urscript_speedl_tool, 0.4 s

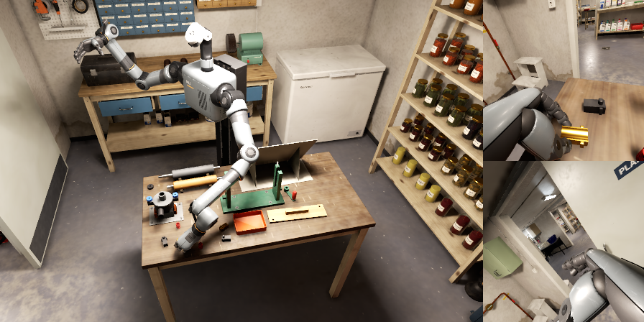R -749 659 1527, 27 29 -92, -96 -1 -29, 96, tips 17 -13 122, 29 106 123, 6 107 125, -18 107 121. L -266 1264 842, -30 90 32, 60 -8 79, 3, tips 12 -32 123, 25 -59 125, 6 -44 69, -13 -40 60. Base. Camera 1288, 1 66 75, 100 -1 0

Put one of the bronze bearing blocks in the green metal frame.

speedl(in_tool([0.000, 0.000, 0.000, 0.00, 0.00, 0.00]), a=5) # right
rq_move(0) # right
set_thumb([0.000, 0.000, 0.000]) # right
set_index([0.000, 0.000, 0.000]) # right
set_middle([0.000, 0.000, 0.000]) # right
set_ring([0.000, 0.000, 0.000]) # right
speedl(in_tool([0.044, 0.006, -0.089, 0.00, 0.00, 0.00]), a=5) # left
rq_move(255) # left
set_thumb([0.004, 0.001, -0.001]) # left
set_index([0.000, 0.000, 0.000]) # left
set_middle([0.000, 0.000, -0.008]) # left
set_ring([0.000, -0.003, -0.006]) # left
set_base([0.000, 0.000, 0.000])
